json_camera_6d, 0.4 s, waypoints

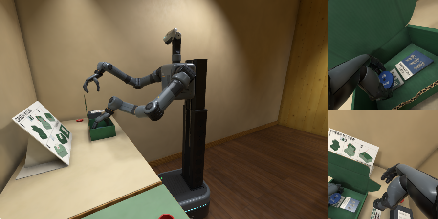R -558 -150 1167, 16 99 -2, -92 14 -38, 61, tips 17 7 124, 27 84 125, 6 85 125, -16 85 121. L -437 147 1056, 2 97 26, 88 -14 46, 56, tips 17 -10 124, 27 -82 125, 6 -82 125, -15 -76 121. Base. Camera 440, -1 -97 -25
{"right": {"position": [-0.558, -0.150, 1.167], "rotation": [0.368, -0.079, -0.926, -0.916, 0.138, -0.376], "gripper": 0.061, "thumb": [0.017, 0.007, 0.124], "index": [0.027, 0.084, 0.125], "middle": [0.006, 0.085, 0.125], "ring": [-0.016, 0.085, 0.121]}, "left": {"position": [-0.437, 0.147, 1.056], "rotation": [-0.475, -0.220, 0.852, 0.880, -0.136, 0.456], "gripper": 0.056, "thumb": [0.017, -0.010, 0.124], "index": [0.027, -0.082, 0.125], "middle": [0.006, -0.082, 0.125], "ring": [-0.015, -0.076, 0.121]}, "base": [0.000, 0.000, 0.000]}

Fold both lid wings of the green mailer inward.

{"right": {"position": [-0.624, -0.097, 1.177], "rotation": [0.379, -0.370, -0.848, -0.881, 0.137, -0.453], "gripper": 0.043, "thumb": [0.017, 0.017, 0.124], "index": [0.026, 0.075, 0.125], "middle": [0.006, 0.075, 0.125], "ring": [-0.015, 0.076, 0.121]}, "left": {"position": [-0.414, 0.065, 1.038], "rotation": [-0.475, -0.235, 0.848, 0.880, -0.133, 0.456], "gripper": 0.068, "thumb": [0.017, -0.005, 0.124], "index": [0.028, -0.088, 0.125], "middle": [0.006, -0.089, 0.125], "ring": [-0.016, -0.089, 0.121]}, "base": [0.000, 0.000, 0.000]}
